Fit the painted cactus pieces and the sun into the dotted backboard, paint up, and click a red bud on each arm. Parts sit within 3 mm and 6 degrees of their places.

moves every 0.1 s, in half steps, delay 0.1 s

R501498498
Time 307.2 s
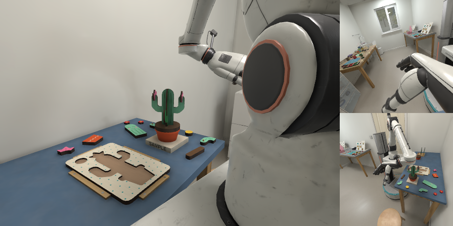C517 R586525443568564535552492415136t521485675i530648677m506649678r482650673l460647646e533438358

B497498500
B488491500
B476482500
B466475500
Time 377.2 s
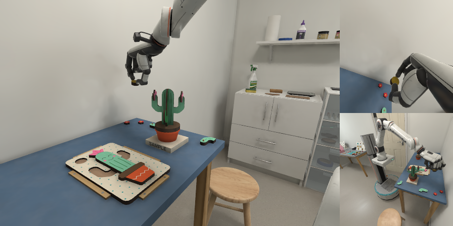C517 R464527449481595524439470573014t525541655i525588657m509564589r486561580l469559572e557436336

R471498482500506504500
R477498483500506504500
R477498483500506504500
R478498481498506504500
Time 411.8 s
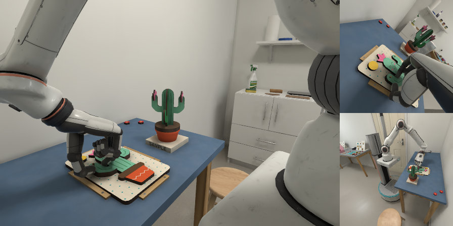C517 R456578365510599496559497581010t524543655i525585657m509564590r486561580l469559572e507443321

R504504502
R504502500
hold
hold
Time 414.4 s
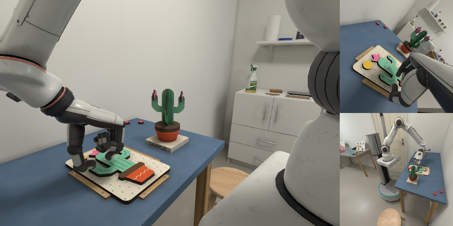C517 R459571361509600497559497581015t524541655i525591657m509563597r486558586l469557576e512437319

Rm500499506r500500503l502497505
Rm499499504l501499506
R511498494r500500503l501500505
R526498486m500500501r500500503
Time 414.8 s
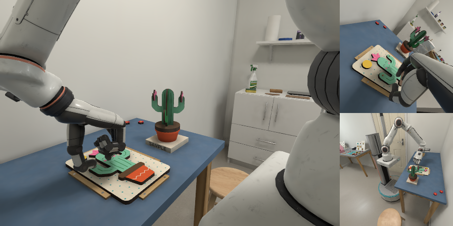C517 R459571361510599496559497581013t524542655i525591656m509562604r486558589l470555582e512438319

R546498477r500500503
R563498468
R575498462r500499502
R578498459
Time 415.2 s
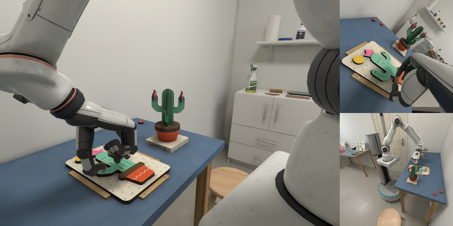C517 R470571355509600496559497581013t524542655i525591656m509562605r486558593l470556585e520432315

R575498462
R561498468
R542498480
R519498491
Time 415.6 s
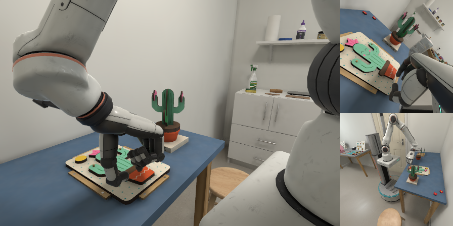C517 R484571347509600497559497581013t524542655i525591656m509562605r486557594l470556585e529427312

hold
hold
hold
hold
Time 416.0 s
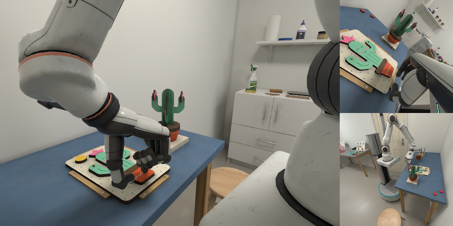C517 R485571346509599496559497581013t524542655i525591656m509562605r486557594l470556585e528427312

B500499500
B501492500
B504479500
B507465501
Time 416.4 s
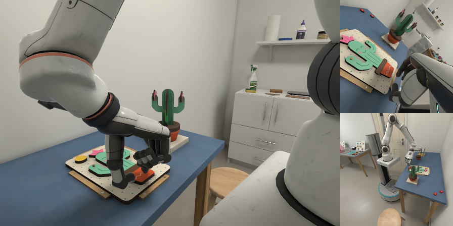C517 R486571348510599497559497581013t524542655i525591656m509562605r486557594l470556585e531427315

B509454501
B510447501
B511444501
B511446501
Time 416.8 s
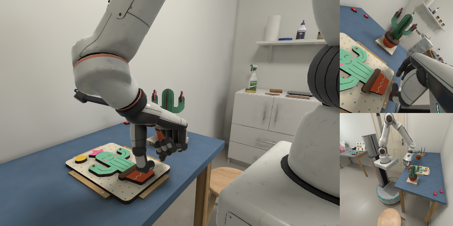C517 R499571365510599496559497581013t524542655i525591656m509562605r486557594l470556585e544427334

B510451501
B508460501
B505473500
B502487500
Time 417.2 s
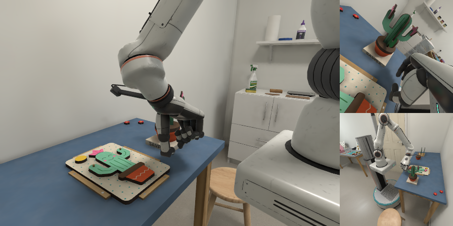C517 R511571382509599496558498581013t524542655i525591656m509562605r486557594l470556585e555427348

hold
hold
hold
hold
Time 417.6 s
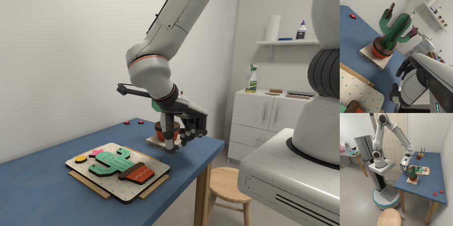C517 R512571383510599496558497581013t524542655i525591656m509562605r486557594l470556585e555427349

R480484500t500498500i499502500
R453468496501498503500t500495500i499505500
R424470493504496506500
R404482493506494511500
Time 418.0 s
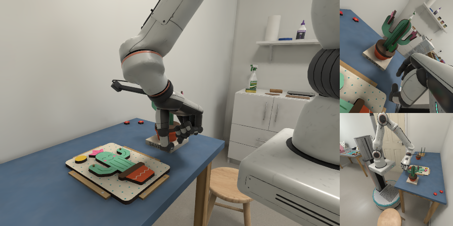C517 R504566382508600497558498582018t524539655i524594657m509562605r486557594l470556585e553428348

R397492494508494515500
R396496496511494518500
R396500500512492521500
R395500504512490526500
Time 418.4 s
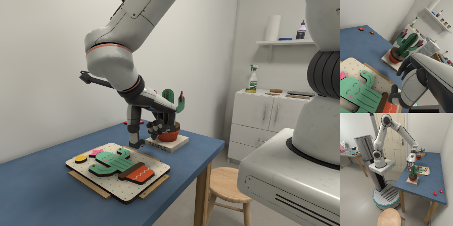C517 R484565381500600503555497584020t524537655i524596657m509562605r486557594l470556585e546432346

R396502509516490527500
R401502513520490529500
R409504524523490531500
R419504533526488530500
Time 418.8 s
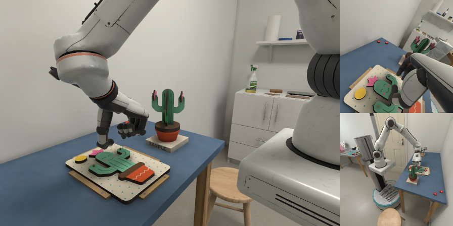C517 R458566385479596517549496587020t524537655i524596657m509562605r486557594l470556585e536439344

R428506546527488528500
R433506559528486524500
R442508577528486515500
R450506589524486505500
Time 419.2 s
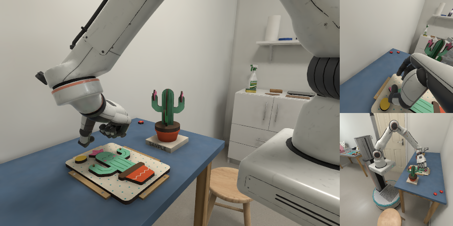C517 R441567396461587532542486590020t524537655i524596657m509562605r486557594l470556585e528447346

R468504602513484491500
R485500608503484479500
R504498610497486474500
R520498609489488471500
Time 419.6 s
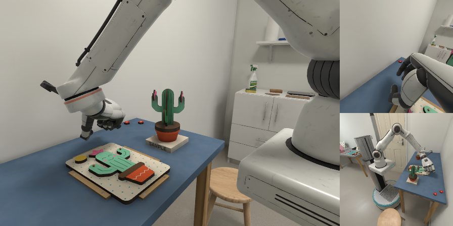C517 R435568419467588533529476593020t524537655i524596657m509562605r486557594l470556585e525451357

R536498603486488474500
R550496601485490475500
R560496594484492477500
R565496592484492482500
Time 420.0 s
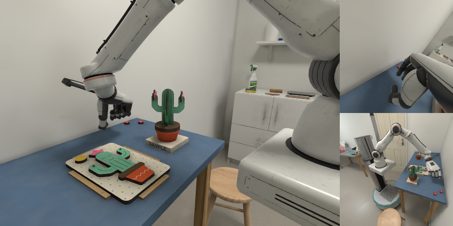C517 R444569441485597521517482597020t524537655i524596657m509562605r486557594l470556585e530449369

R571498588487492485500
R573500585489492486500
R575500581488494488500
R573500576489494490500
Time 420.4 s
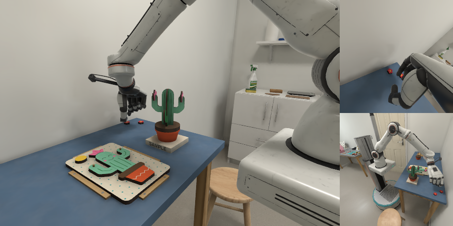C517 R460570459496599509508491599020t524537655i524596657m509562605r486557594l470556585e537447379

R564502561494496493500
R550506545499498497500
R527504522
hold
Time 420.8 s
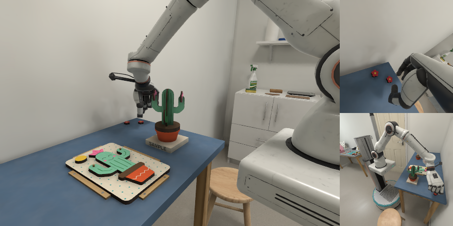C517 R472571471500600505505496600020t524537655i524596657m509562605r486557594l470556585e542446385

R503498499501500498500
hold
hold
hold
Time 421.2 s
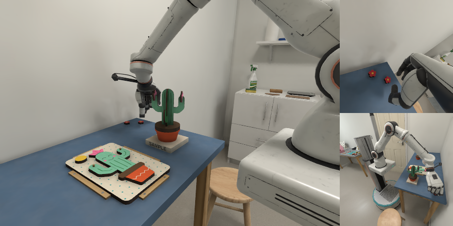C517 R473571472501600505505495600020t524537655i524596657m509562605r486557594l470556585e541447385

hold
R501498498
hold
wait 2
R492516507
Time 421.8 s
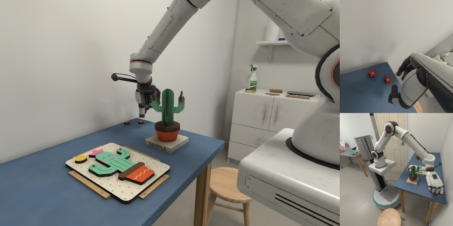C517 R472571471501600505505495600020t524537655i524596657m509562605r486557594l470556585e541447385

R482532516502500501500
R484536515
R491524509
R496520503
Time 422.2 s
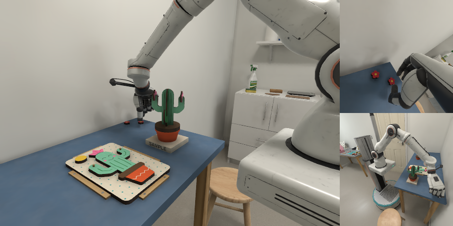C517 R469578474501600505505495600020t524537655i524596657m509562605r486557594l470556585e537453388

R500522500
R500520500
R502514501
R503510499
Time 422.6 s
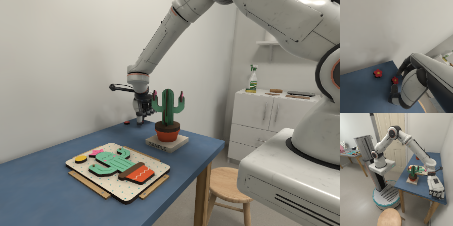C517 R469582474500600505505495600020t524537655i524596657m509562605r486557594l470556585e536455389

R503510499
R503510499
R503508499500502500500t500500501
hold
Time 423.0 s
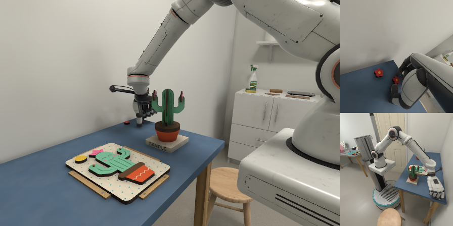C517 R469583474500600505505495600020t524538653i524596656m509562605r486557594l470556585e535455389

Rt500500502
R504506500t501503501i500497500
R506498501t501505501i500495500
R506492501
R504490500i501495500
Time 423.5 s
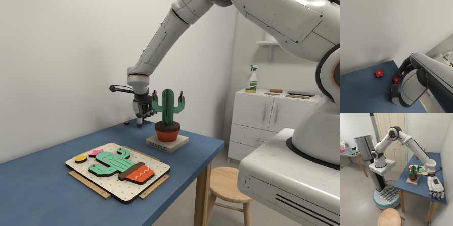C517 R469583475500600505506495600015t524541654i524592656m509562605r486557594l470556585e536455389

R503492499500498500500t500501500i500495500
Rt500501500i501495500
Rt500503500i500495500
Rt501500500i500499500
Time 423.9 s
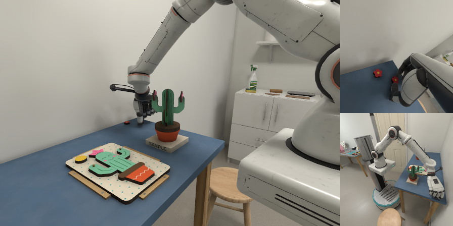C517 R469582475500600505505495600011t524543655i525587657m509562605r486557594l470556585e536454389

Rt500501499i500499499m500500499r500500499l500500499
Rt500502498i500497498m500500496r500500496l500500496
Rt500502499m500500495l501500496
Rt500503499i500496499m500500495r500500496l501501496
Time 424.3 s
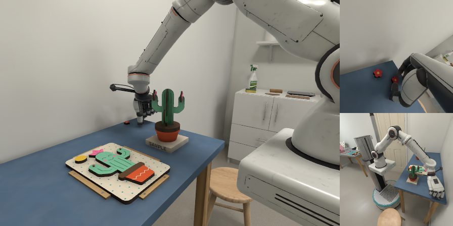C517 R469582475500600505505495600009t524544654i525586656m509562602r486557591l470556582e536454389

Rt500503500m500500495r500500496l501501496
R501496498m500500496r500500496
R500480496m500500496r500501496l500501497
R493464488t500502499i500498499m500501498
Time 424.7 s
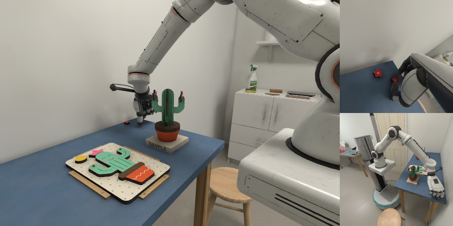C517 R469581474500600505505495600008t524544654i525585656m509562596r486557586l470557577e537454388

R475458464500494500500t500502499m500501500r499502499l500501500
R460464435500488500500m500500501r499501501l500500501
R454474414500486500500
R458486405500484500500
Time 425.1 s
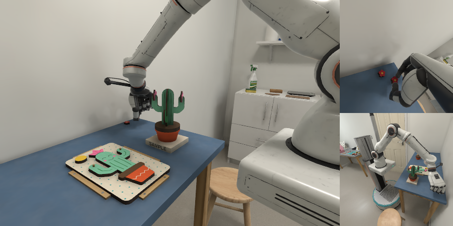C517 R462573464499600506499494600008t524544654i525585656m509562595r486558585l469558577e537448381

R470494400500482500500
R479494399498482499500
R485494396498480499500t500503499i500497499
R491494396497480501500r500501499
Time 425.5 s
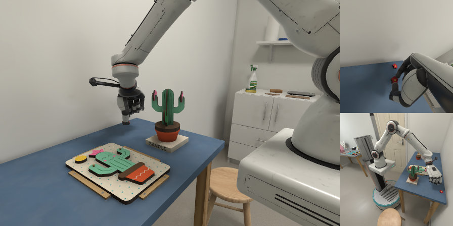C517 R455572442499600506486494599008t524544654i525585656m509562596r486558585l469558577e537443371

R499494394497480501500t501504499i501496499m500500499r500501498l501500499
R505494394498480499500m500501498
R514494394496480498500r500501498l501500498
R523494398496482500500
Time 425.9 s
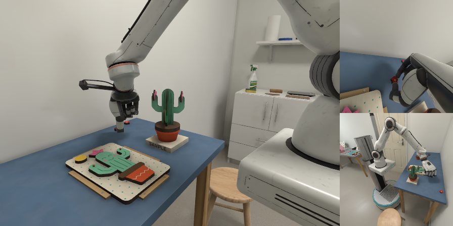C517 R455571419498600507471493595008t525544654i525585657m509563594r486559584l469558576e542436361

R533498401497484501500
R540502410498486499500
R535510435496488498500
R525518461
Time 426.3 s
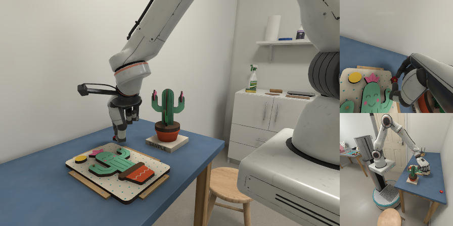C517 R461571398497600506460493591009t525544654i525585657m509563594r486560583l470558575e548431353

R514514484496498498500
Rt500503499m500500499
Rm500499500r500500501l500500501
Rt500502499i500497498m500499502r500499502
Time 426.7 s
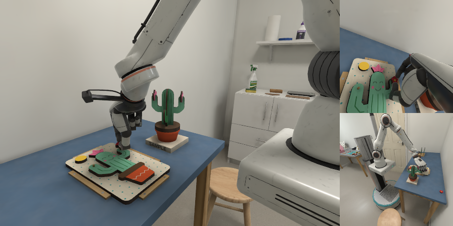C517 R463573395498600505458495591009t525544655i526585657m509563593r486560583l470558575e548431353

R502500501500498500500l500500502
R501502503500494500500m500500502
R500504504500490500500
R500506504499492502500
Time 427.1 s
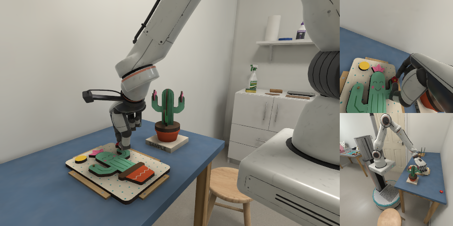C517 R463574395498600505455495589008t525544655i525585657m509562596r486559585l469558577e548431353

R502508501
R504508500
R503506499
hold
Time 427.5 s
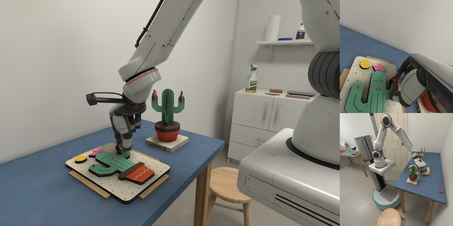C517 R463576395497600504453495588008t525544654i525585656m509562596r486559585l469558577e547432354

hold
hold
hold
Ri500498499m500500501r500500501
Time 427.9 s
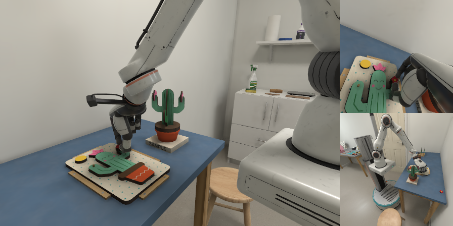C517 R463576395497600504453495588008t525544654i525585656m509562596r486559585l469558577e547432354

Rt500501500i500499500m500500501r500500501
Rt500499500i500501500m500500499r500500499
Rt500498500m500500499r500500499
Rt500497500i500502500
